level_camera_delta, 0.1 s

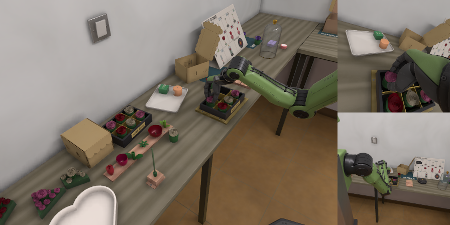R 163 653 893, -11 99 -5, -36 0 93, 32, tips 15 24 124, 23 71 125, 6 72 125, -10 40 64. Base. Camera 723, -2 63 77, 100 4 0

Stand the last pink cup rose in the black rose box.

R501509500500499500497t500501501i500499500m500499499r500500500
